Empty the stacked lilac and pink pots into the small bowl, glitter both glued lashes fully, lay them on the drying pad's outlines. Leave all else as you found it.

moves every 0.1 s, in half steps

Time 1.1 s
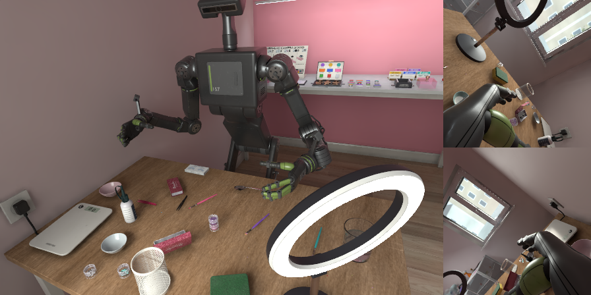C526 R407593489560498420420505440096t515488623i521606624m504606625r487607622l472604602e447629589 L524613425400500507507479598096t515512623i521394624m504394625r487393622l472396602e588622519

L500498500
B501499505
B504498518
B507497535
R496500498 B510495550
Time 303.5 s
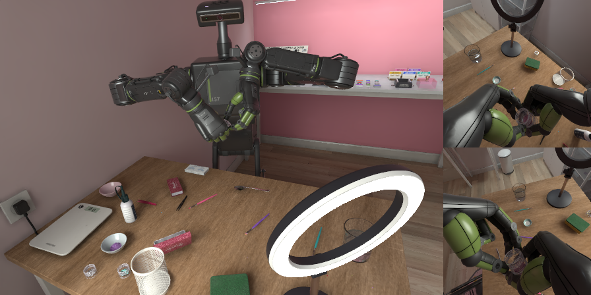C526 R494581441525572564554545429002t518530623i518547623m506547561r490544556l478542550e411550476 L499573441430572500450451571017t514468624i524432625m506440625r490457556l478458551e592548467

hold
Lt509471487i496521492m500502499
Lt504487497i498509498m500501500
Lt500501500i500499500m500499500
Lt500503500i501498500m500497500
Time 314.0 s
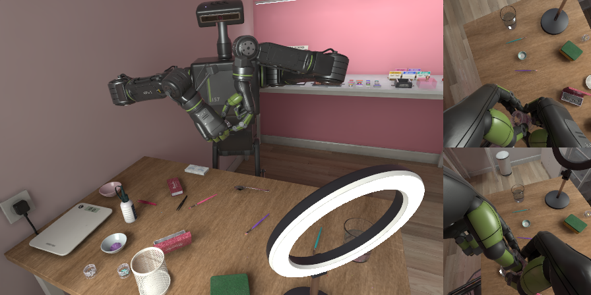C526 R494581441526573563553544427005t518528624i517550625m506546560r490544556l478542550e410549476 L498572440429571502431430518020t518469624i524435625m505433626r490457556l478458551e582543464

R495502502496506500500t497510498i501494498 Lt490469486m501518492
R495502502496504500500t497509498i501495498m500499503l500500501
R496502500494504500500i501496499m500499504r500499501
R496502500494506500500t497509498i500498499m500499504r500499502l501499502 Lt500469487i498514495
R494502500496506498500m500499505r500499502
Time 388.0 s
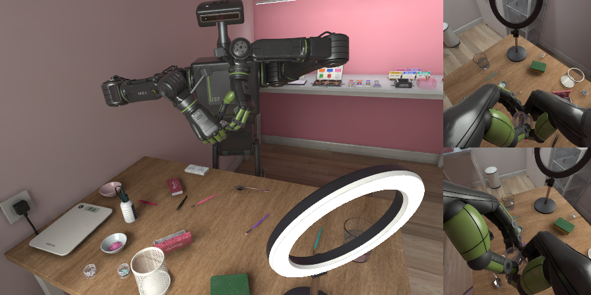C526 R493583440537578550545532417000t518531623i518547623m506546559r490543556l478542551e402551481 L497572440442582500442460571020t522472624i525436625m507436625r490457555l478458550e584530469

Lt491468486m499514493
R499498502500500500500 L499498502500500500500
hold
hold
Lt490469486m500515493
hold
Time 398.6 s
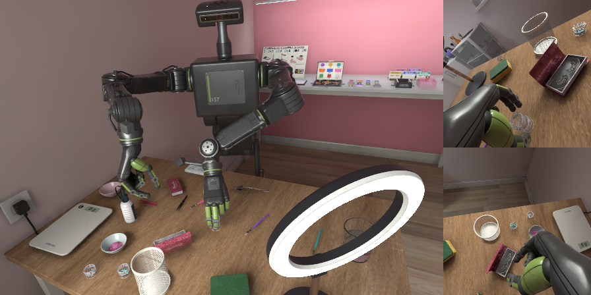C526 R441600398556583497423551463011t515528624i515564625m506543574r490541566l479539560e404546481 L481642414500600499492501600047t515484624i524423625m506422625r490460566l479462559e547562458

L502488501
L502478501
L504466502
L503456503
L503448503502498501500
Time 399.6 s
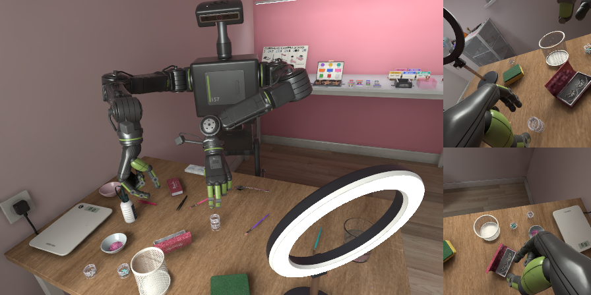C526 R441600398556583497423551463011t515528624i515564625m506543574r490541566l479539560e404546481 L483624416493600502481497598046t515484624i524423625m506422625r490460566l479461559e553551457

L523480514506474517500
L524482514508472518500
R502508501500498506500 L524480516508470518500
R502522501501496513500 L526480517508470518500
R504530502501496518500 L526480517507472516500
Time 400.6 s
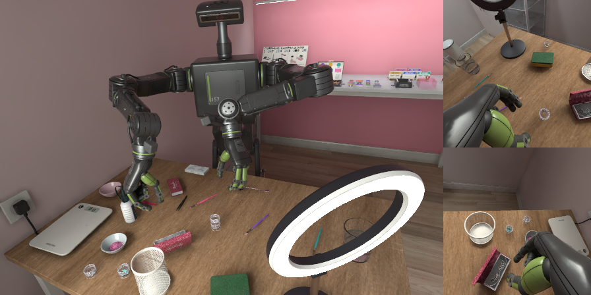C526 R441612398536593501415533459011t515528624i515564625m506543574r490541566l479539560e411548476 L495613424460592501437472573046t515484624i524423625m506422625r490460566l479461559e571550459

R504528500501496520500 L527478519507470514500
R504530500501494520500 L526480521507470514500
R506526500499494519500 L527480524507468514500
R506526502499496519500e531504489 L527480524505468513500
R508524501497498518500 L526480526505470513500
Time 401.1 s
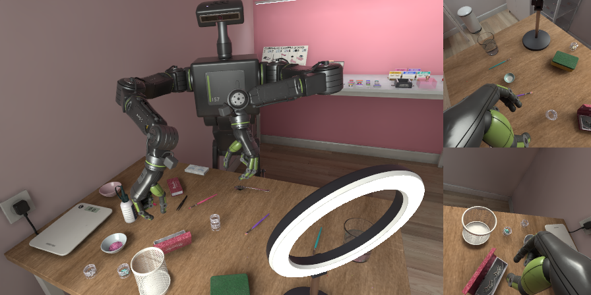C526 R442621397518598502412517455011t515528624i515564625m506543574r490541566l479539560e418551473 L502608429449586493423459549046t515484624i524423625m506422625r490460566l479461559e580549462

R508524501497498518500 L528480527508468512500
R506526502498498516500 L530482527508468512500
R504524502499496513500 L528482527506470511500
R504524502498498510500 L529482529507468509500
R503524503499498508500 L528482531507468509500
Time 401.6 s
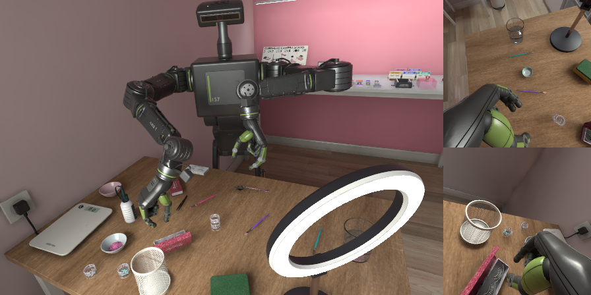C526 R443628397504600501412504453011t515528624i515564625m506543574r490541566l479539560e424554471 L509603436444581481418447522046t515484624i524423625m506422625r490460566l479461559e588549465

R503524503500498506500 L528482531507468509500
R504524502498500504500 L530482532507468509500e530490517
R501526503 L530484532507468509500
R501524503499500502500 L531484534506468507500
R499524502 L531484536506468507500
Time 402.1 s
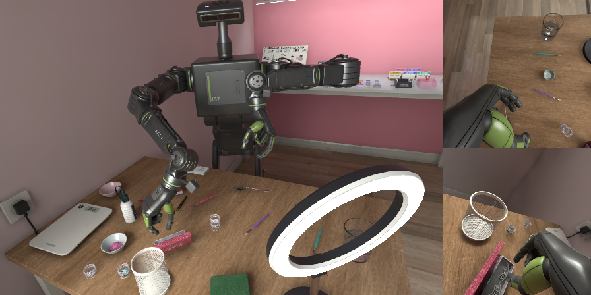C526 R443635397500600500412500453011t515528624i515564625m506543574r490541566l479539560e427559470 L517599443444577470420440495046t515484624i524423625m506422625r490460566l479461559e596547470

R499524502e501530503 L531484536506468507500
R499516502 L520490525505476504500
R498506504 L508496512
hold
hold
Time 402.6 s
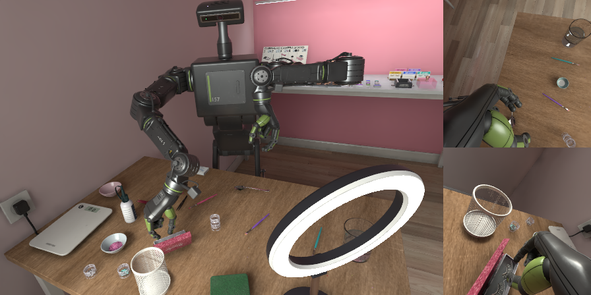C526 R443639397500600500412500453011t515528624i515564625m506543574r490541566l479539560e427563470 L523597449448577462425438477046t515484624i524423625m506422625r490460566l479461559e599547472

hold
R499498502
hold
L497498503
hold
L497498501
hold
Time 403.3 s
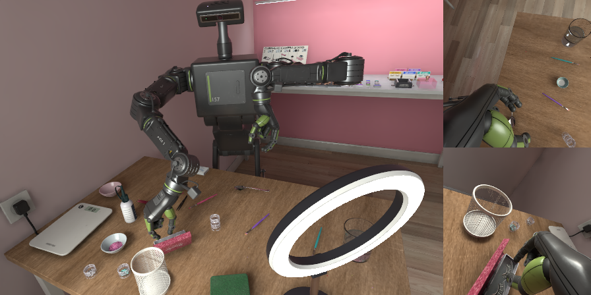C526 R443639397500600500412500453011t515528624i515564625m506543574r490541566l479539560e428563470 L523597449448577462425438477046t515484624i524423625m506422625r490460566l479461559e599547472

hold
hold
R497502503500504500500
R497508503500506500500
R498510504498506499500
R497508503498506499500
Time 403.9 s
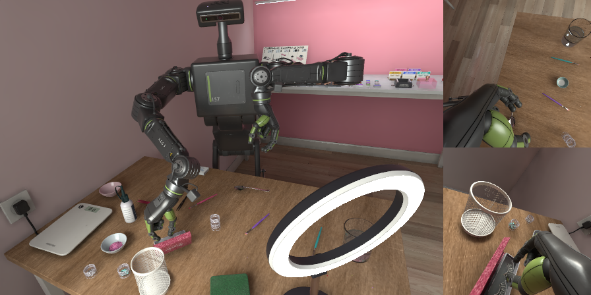C526 R443641397500600500410500456011t515528624i515564625m506543574r490541566l479539560e428564470 L523597449448577462425438477046t515484624i524423625m506422625r490460566l479461559e599547472

R497506503500506500500
R498508504500506500500
R500508504
R499508502
R499508502
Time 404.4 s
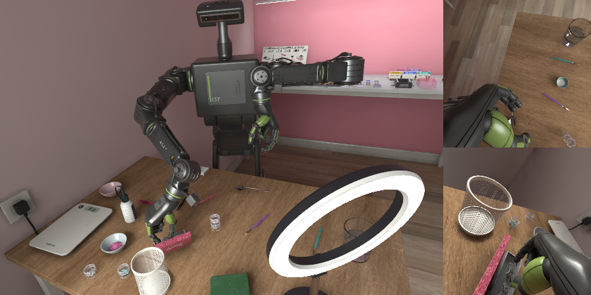C526 R443644397500600500409500459011t515528624i515564625m506543574r490541566l479539560e430567470 L523597449448577462425438477046t515484624i524423625m506422625r490460566l479461559e599547472

R499508502
R499504502
R499504502
hold
R498502504
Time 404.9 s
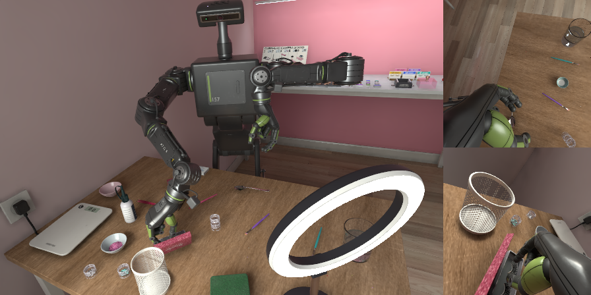C526 R443646397500600500409500459011t515528624i515564625m506543574r490541566l479539560e431568470 L523597449448577462425438477046t515484624i524423625m506422625r490460566l479461559e599547472

hold
R497502501
R497502501
hold
R501500503
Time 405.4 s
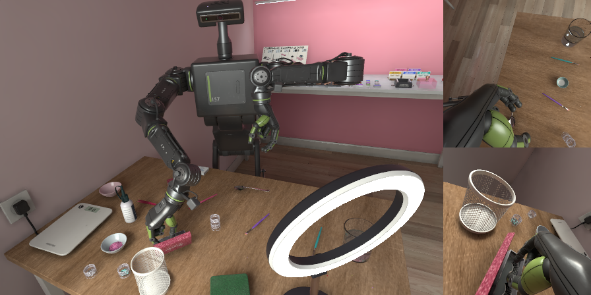C526 R443647397500600500409500459011t515528624i515564625m506543574r490541566l479539560e431569470 L523597449448577462425438477046t515484624i524423625m506422625r490460566l479461559e599547472

R499500502
R499500502
R498502504i500501501
R499498502
hold
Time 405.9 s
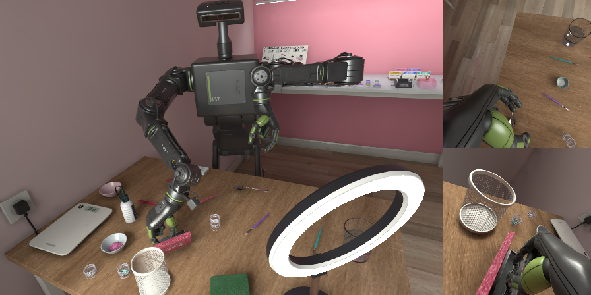C526 R443647397500600500409500459011t515528624i515565626m506543574r490541566l479539560e431569470 L523597449448577462425438478046t515484624i524423625m506422625r490460566l479461559e599547472

Ri500502500
hold
hold
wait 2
Ri499500500
hold
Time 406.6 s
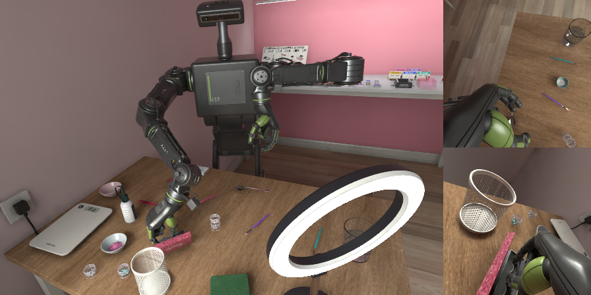C526 R443647397500600500409500459012t515528624i515566625m506543574r490541566l479539560e431569470 L523597449448577462425438477046t515484624i524423625m506422625r490460566l479461559e599547472

hold
hold
Rt500501500
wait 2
R498498504t500504500i500496500
Rt500505500i500495500
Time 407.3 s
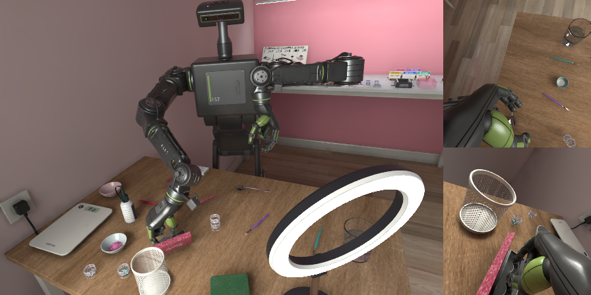C526 R443647397500600500409500459010t515529624i515566626m506543574r490541566l479539560e431569470 L523597449448577462425438477046t515484624i524423625m506422625r490460566l479461559e599547472

Rt500501500i500498500
Rt500503499i501496499m500500499r500500499l500500499
Rt500503499i500497499m500500497r500500498l500500498
Rr500500497
Rl500500498
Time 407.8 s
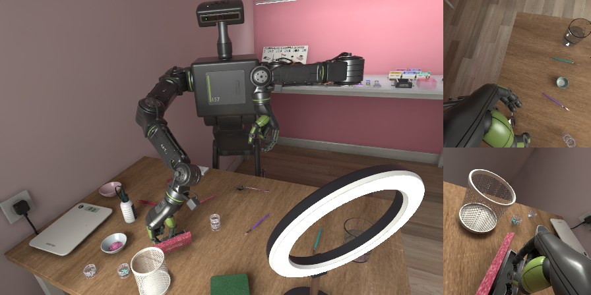C526 R443647397500600500409500459004t515533624i515561625m507543572r490540564l478540558e431569470 L523597449448577462425438477046t515484624i524423625m506422625r490460566l479461559e599547472

Ri500498500m500500498
hold
Rr500500499
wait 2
R499496502
R499494502
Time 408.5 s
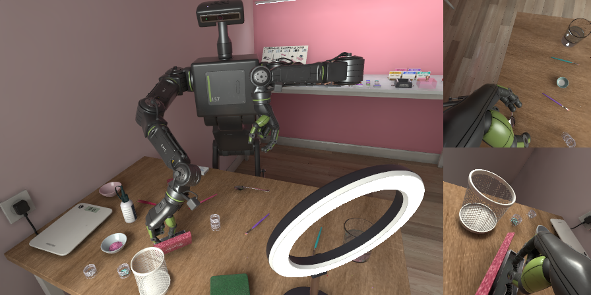C526 R443647397500600500409500459004t515533624i515560625m507544570r490540562l478540557e431569470 L523597449448577462425438477046t515484624i524423625m506422625r490460566l479461559e599547472

R499492502
R499492502
R499492502
R497490501
R497488501
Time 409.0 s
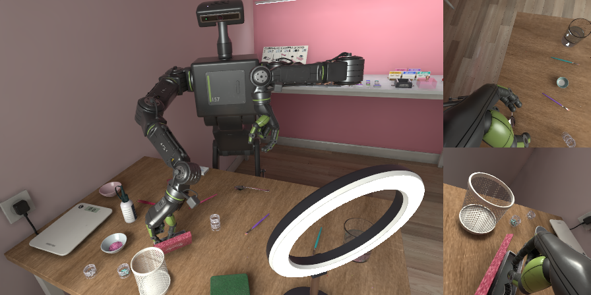C526 R443645397500600500409500459004t515533624i515560625m507544570r490540562l478540557e430568470 L523597449448577462425438477046t515484624i524423625m506422625r490460566l479461559e599547472

R499486502
R501484503
R499482502
R499482502
R499482502
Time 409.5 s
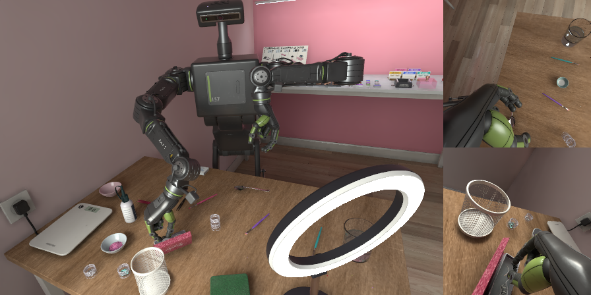C526 R443642397500600500409500459004t515533624i515560625m507544570r490540562l478540557e429566470 L523597449448577462425438477046t515484624i524423625m506422625r490460566l479461559e599547472

R499488502
hold
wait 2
R498498504
R497498503
R495498502
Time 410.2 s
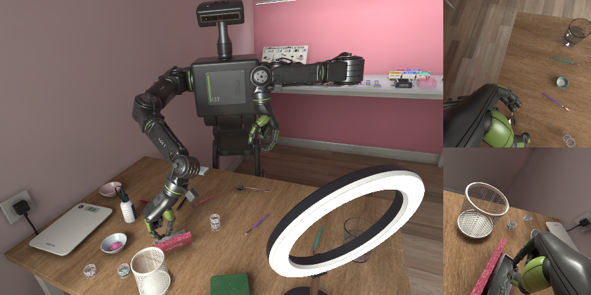C526 R443640397500600500409500459004t515533624i515560625m507544570r490540562l478540557e429565470 L523597449448577462425438477046t515484624i524423625m506422625r490460566l479461559e599547472

hold
hold
hold
R477486504
R452474502
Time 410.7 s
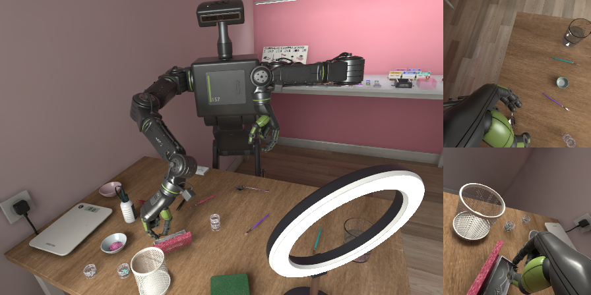C526 R439639397500600500409500459004t515533624i515560625m507544570r490540562l478540557e427564470 L523597449448577462425438477046t515484624i524423625m506422625r490460566l479461559e599547472

R435474501
R428482503e456484512
R417490503e455488514
R415494502e456494517
R415498502
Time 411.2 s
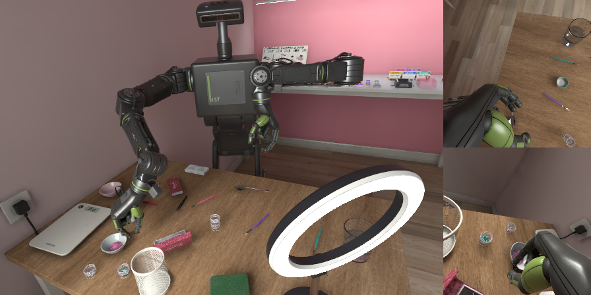C526 R418636397500600500409500459004t515533624i515560625m507544570r490540562l478540557e414560474 L522597449448577462425438478046t515484624i524423625m506422625r490460566l479461559e599547472

R419502502
R430506502
R443508503
R467504502
hold
